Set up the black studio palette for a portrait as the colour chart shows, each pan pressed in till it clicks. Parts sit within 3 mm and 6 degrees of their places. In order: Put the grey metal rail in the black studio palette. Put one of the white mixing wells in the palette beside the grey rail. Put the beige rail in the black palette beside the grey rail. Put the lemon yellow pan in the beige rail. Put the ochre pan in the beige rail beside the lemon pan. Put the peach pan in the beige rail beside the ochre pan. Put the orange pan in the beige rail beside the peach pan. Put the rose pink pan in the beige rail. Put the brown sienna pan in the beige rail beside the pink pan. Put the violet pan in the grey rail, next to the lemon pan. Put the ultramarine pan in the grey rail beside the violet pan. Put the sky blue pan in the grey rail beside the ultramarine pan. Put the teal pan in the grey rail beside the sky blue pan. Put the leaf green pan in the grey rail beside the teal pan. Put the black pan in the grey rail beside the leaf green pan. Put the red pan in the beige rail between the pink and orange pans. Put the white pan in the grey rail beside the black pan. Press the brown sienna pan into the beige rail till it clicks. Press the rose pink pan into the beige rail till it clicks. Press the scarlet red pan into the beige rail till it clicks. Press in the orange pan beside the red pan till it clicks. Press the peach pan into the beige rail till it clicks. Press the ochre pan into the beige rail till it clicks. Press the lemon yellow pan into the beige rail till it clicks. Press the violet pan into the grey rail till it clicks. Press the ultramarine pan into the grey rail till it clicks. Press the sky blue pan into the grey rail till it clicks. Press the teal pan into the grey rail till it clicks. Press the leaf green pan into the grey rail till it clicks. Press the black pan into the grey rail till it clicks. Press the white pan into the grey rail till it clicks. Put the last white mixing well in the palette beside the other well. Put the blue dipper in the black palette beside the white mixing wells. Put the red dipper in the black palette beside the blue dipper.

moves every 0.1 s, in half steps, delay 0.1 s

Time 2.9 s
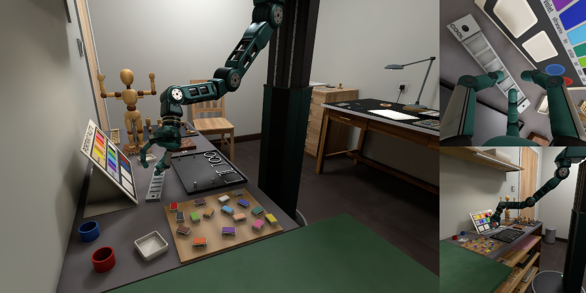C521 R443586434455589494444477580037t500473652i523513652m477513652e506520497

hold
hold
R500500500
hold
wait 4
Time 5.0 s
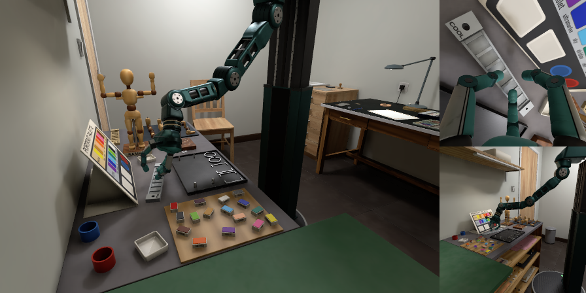C521 R444590433455589494444477580038t500472652i524514652m476514652e505519496

R498518499t500508500i493496500m506496500
R499514502t500502500i499499500m501499500
Rt500507498i491495497m509495497
R500502500t500503500i497498500m503498500
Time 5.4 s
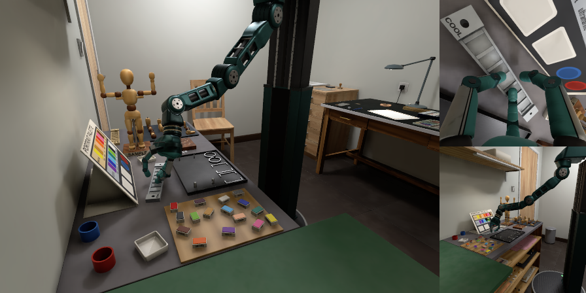C521 R443594433455589494444477580028t500478652i519511652m480511652e504517494

Rt500503501m499501501
Rt500498500i499499501
Rt500504498i496498498m506497497
Rt500511495i487493493m516491492
Rt500515493i483490490m521488489
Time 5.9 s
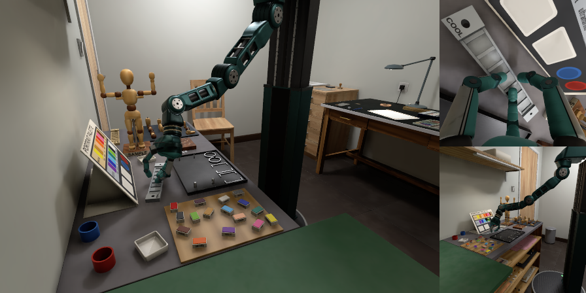C521 R443594433455589494444477580024t500479652i514508651m480512652e504517494

Rt500514495i489494494m518489491
Rt500508497i502501502m512493495
hold
R500500500
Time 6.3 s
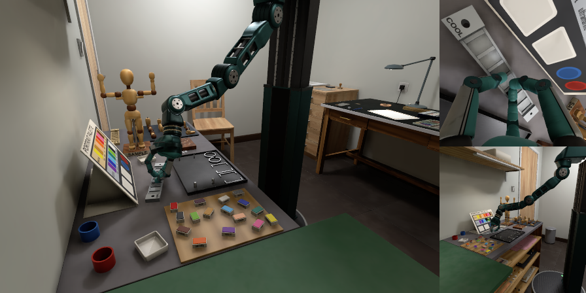C521 R443594433455589494444477580016t500479652i504502646m480512653e504517494

R500486500t500510496i501500500m514492493
R504470502t500508497i501500500m512493495
R515460506500496500500
R533464519500492500500
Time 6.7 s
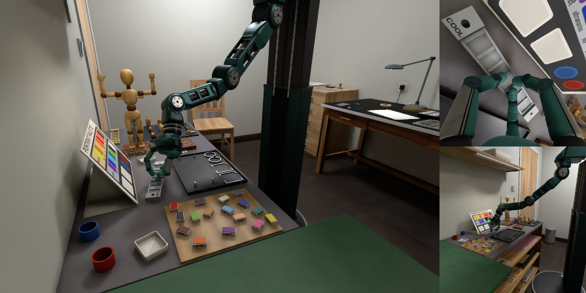C521 R444590433455589494444477579018t500479652i507504648m480511653e506521497

R557468534500488500500t500510495i498499499m514492493
R580472546500486500500t500512495i496498498m516491492
R593478551500484500500t500514494i494497497m518490491
R595484552500484500500t500516493i494497496m520488489
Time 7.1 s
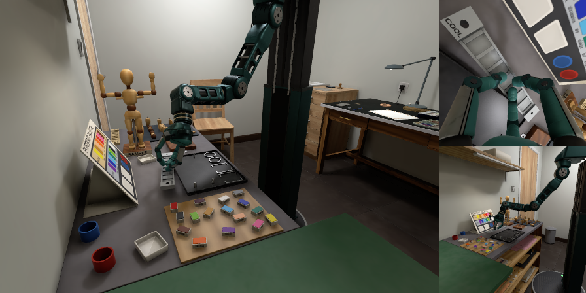C521 R457584440456589490437478574016t500479652i505503647m481511653e519534508

R593492551500482500500t500517492i494497496m522487487
R588498549500482500500t500518491i495497496m523487486
R572506540502486501500i497498498
R553512529502490501500
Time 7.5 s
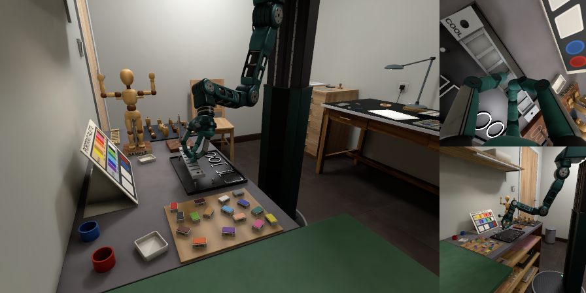C521 R473582449457589485429478567013t500479652i499499642m481511653e529541517

R530518515500492500500
R515520506i501500500
R502514501
hold
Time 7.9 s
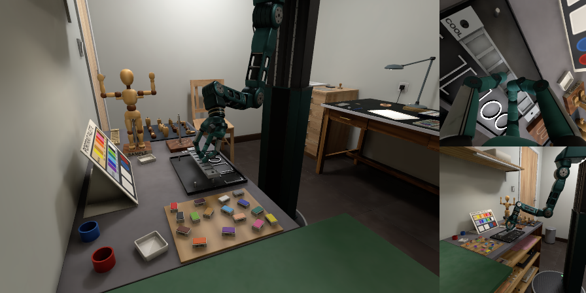C521 R481586453458589482425477563014t500479652i498499641m481511653e535543523

hold
hold
hold
R501500498
R502502494498502499500
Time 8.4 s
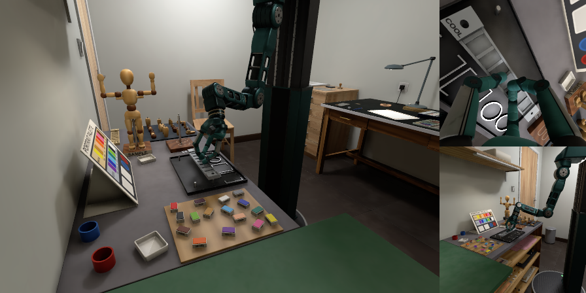C521 R481586453458589482425477563014t500479652i498499642m481511653e535543523

R502504494
R501506498
R500508500
R499510502
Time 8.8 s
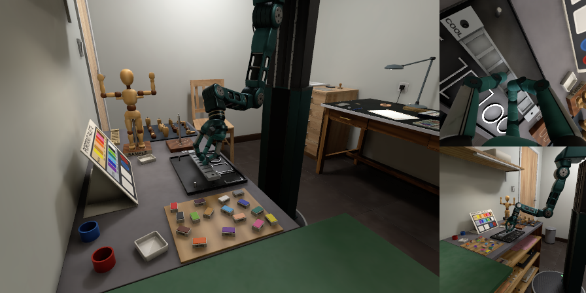C521 R481587452458589482426478563014t500479652i498499642m481511653e535543523

R500508500
R500504500
hold
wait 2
R500506500t500516493i503501503m520488489
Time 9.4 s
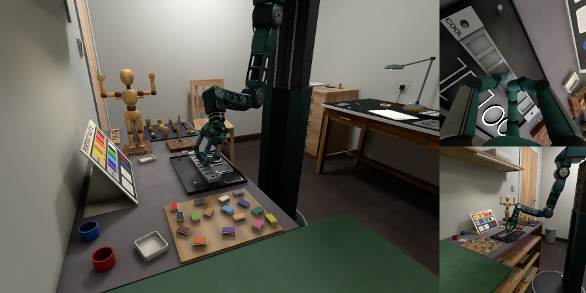C521 R481589452458589482426478563014t500479652i498499642m481511653e535543523

R502514501t500514494i504503504m518489490
R502516501t500513494i505503504m517490491
R500512500t500512495i504502502m515491492
R500508500t500511495i503502501
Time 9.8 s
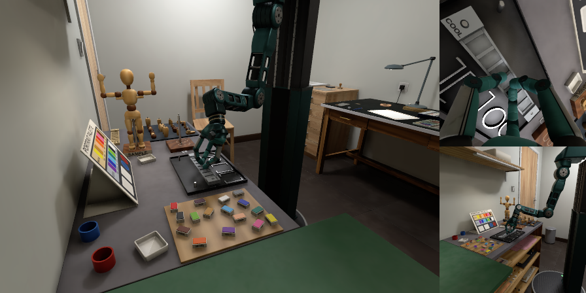C521 R481591452458589482426478563015t500479653i503502646m481511653e535543523

R500504500i503501501m514492493
Rt500507497i506503503m510494495
R500498500t500499499i513508505m502499498
R500496500t500494500i517510506m496502500
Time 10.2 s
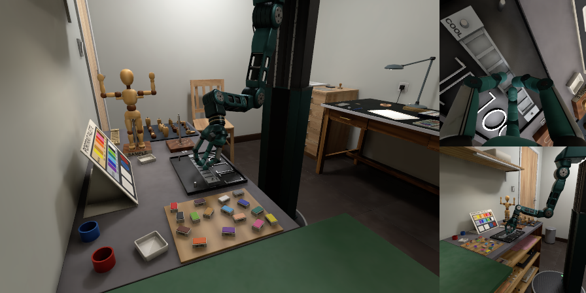C521 R481592452458589482426478563018t500479653i507504648m481511653e535543523

Rt500493500i514508504m495503500
R500496500
Rt500498500
hold
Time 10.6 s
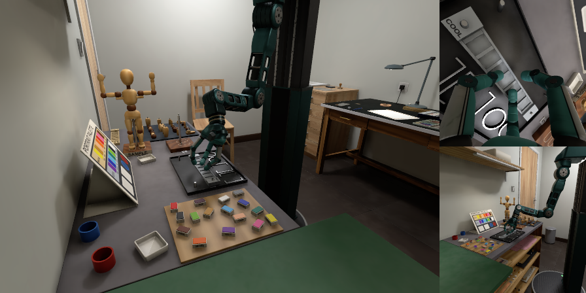C521 R481591452458589482426478563039t500472652i523513652m476514653e535543523

hold
R499482502500504500500t500495500i505503500m496503500
R495466502500508500500t500489500i510506500m491505500
R480462506501524498500t500485500i514508500m487508500
R459470515502540496500
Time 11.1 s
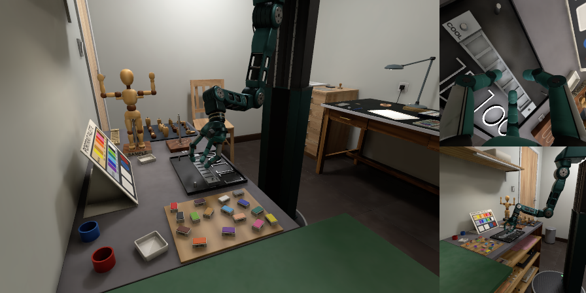C521 R481588452458589483428478565048t500467652i528516653m472516653e535543523

R432478527502556496500t500494500
R409484534502566496500
R396492540500570496500
R392496542500568496500
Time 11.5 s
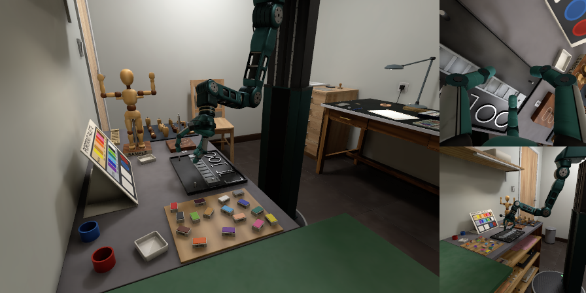C521 R466583459458590502460479589071t500456652i538522653m462522653e527540518

R393498545500562496500
R392500542499560497500
R392502542499556497500
R394504543498550499500
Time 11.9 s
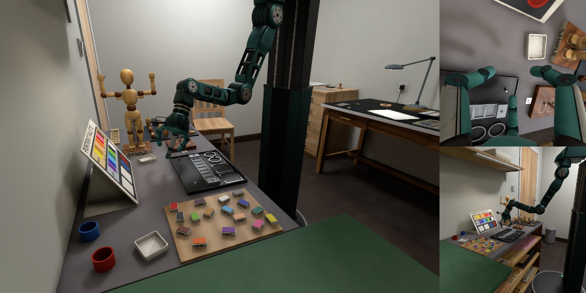C521 R444583468466592519502480598072t500456652i538522653m462522653e514534514

R397504542498544499500
R404504539498538499500
R426502531498526499500
R450502520498514499500
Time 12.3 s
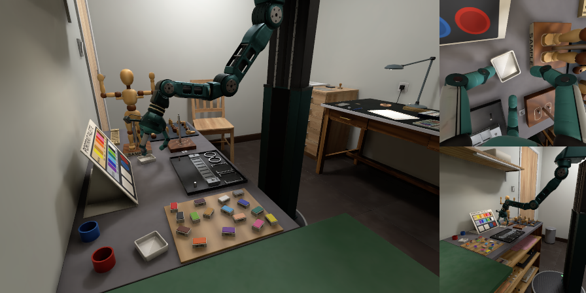C521 R424584477475593528531481593072t500456652i538522653m462522653e500524511

R476502509499506502500
R492500503
hold
hold
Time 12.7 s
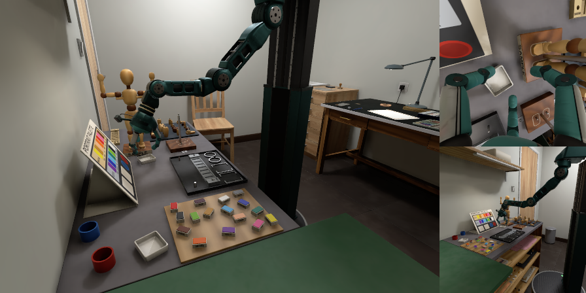C521 R419584479476593528535481592072t500456652i538522653m462522653e497522511

hold
R507510494500510500500
R511518490500518500500
R511526490500514500500
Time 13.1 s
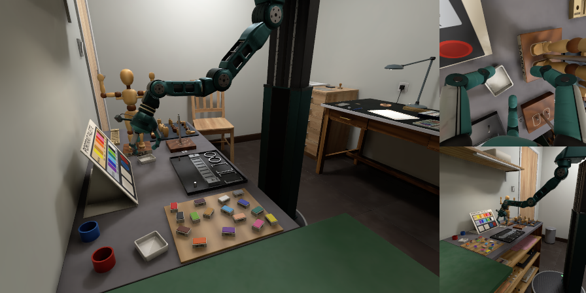C521 R420585479477593529539481590072t500456652i538522653m462522653e498522510

R504528495t500503500i497499500m503498500
R501526498t500505500i496497500m505497500
R500516500t500505500
R500508500t500505500i495497500m505497500
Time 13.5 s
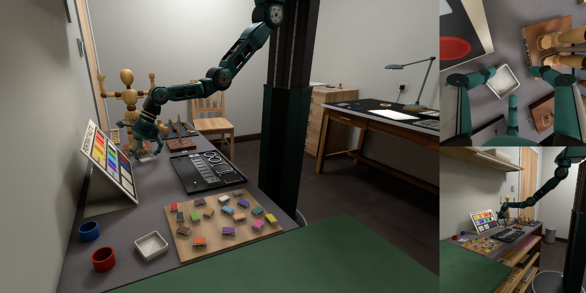C521 R421590478478593531543481588065t500459653i536521653m465520653e497521508

Rt500505500i495497500m505497500
Rt500503499i496498499m505497499
Rt500508498i490494497m512493496
Rt500513496i485491494m518490493
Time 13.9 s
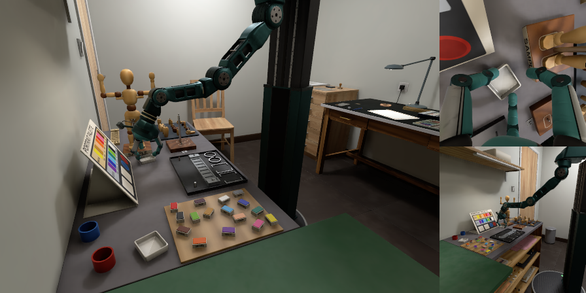C521 R421591478478593530543481588057t500463652i530517652m467519653e497521508

Rt500515496i486492495m520489493
hold
Ri497498499m519489493
Rt500513497i501501501m518490494
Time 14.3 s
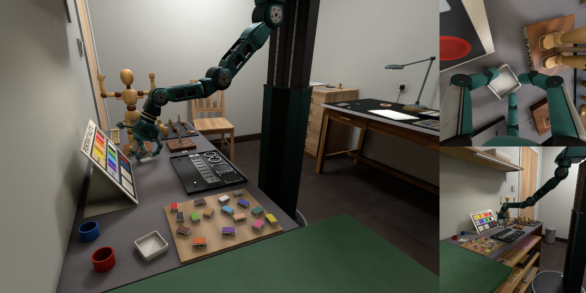C521 R421591478478593530543481588045t500463652i516509647m467519653e497521509

Rt500511497i504502502m515491495
R499500502t500509498i506503503m513493496
R500486500t500508498i506504502m511494497
R504472500500496500500
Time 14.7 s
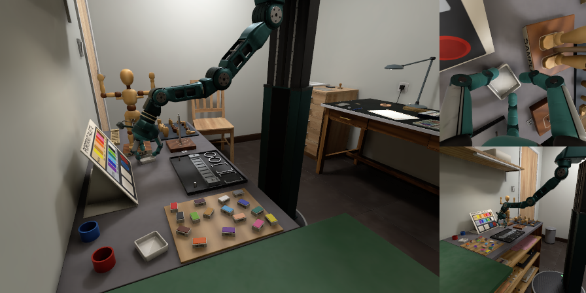C521 R421590478478593530543481588049t500463652i521512649m467519653e497521509

R520466494500484500500
R544472489500470500500t500510498i498499500m514492496
R572478479500460500500t500513496i495497498m517490494
R594482473500454500500t500514496i494496498m518490494
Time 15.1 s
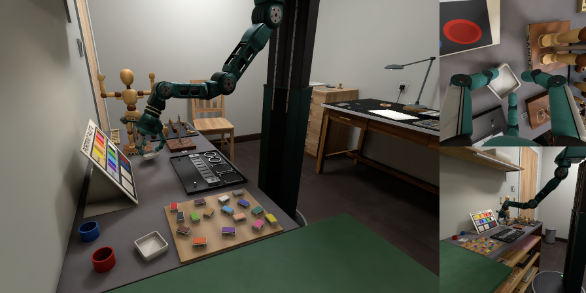C521 R429584475472593525526482595049t500463653i521512649m468519653e505529512

R606486468501450498500t500513497i497498499m516491495
R606490468501452498500t500512497i501500500m515491495
R606492468501454498500t500510497i504502501m513493496
R608496468500454500500t500508498i506503502m510494497
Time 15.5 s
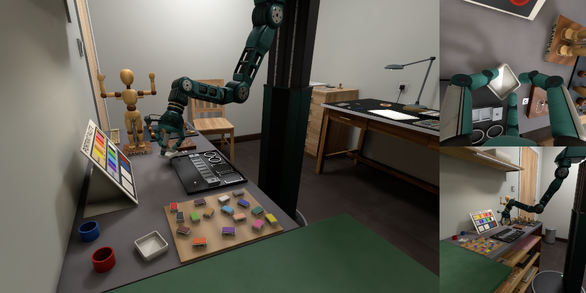C521 R447582469466593516497482598047t500463653i518511648m468519653e517536516

R608498468500454500500t500507498i505503502m509495497
R608500468501454498500m510494497
R606500468501454498500t500509497i499499499m512493496
R603502469501452498500t500511497i496498498m514492495
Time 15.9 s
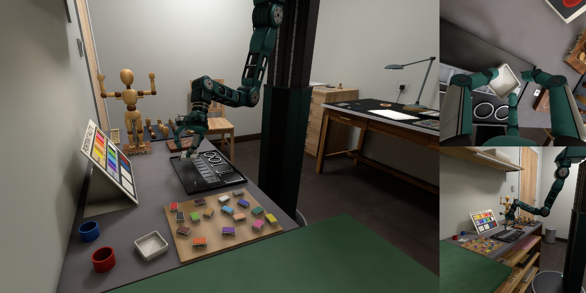C521 R472581461462593503461481590051t500463652i523513650m468519653e531542521

R603506469501452498500t500513497i494497498m516491495
R602508470501452498500t500514496i494496498m518489494
R587512475500454500500
R570514480500458500500t500513497i499500500m516491495
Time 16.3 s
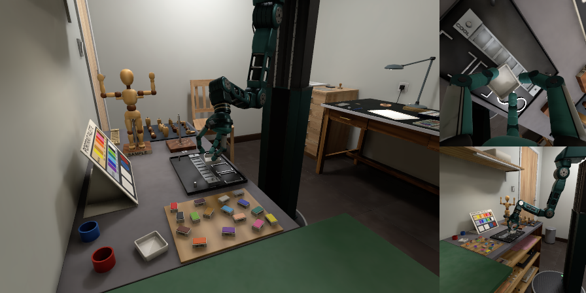C521 R492583455463592491433481572046t500463652i517510648m468519653e539544525

R541518487499472497500t500511497i504502501m514492495
R518520495499484497500t500508498i506504503m511494497
Rt500507499i507504503m509495498
Ri505503502
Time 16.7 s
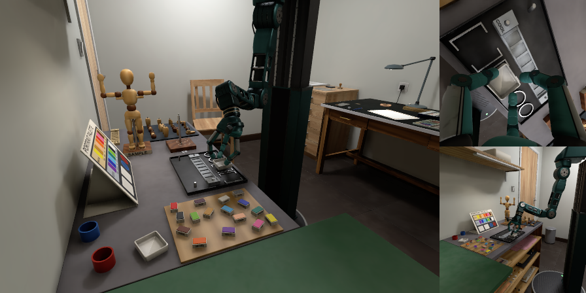C521 R498586453466593485424482562049t500463653i521512650m468519653e540544526

Rt500507498m509495497
R500500500t500506498i502501500m508495497
Rt500505499i502501501m507496498
Rt500507498i500500499m509495497
Rt500511497i495497498m513492496
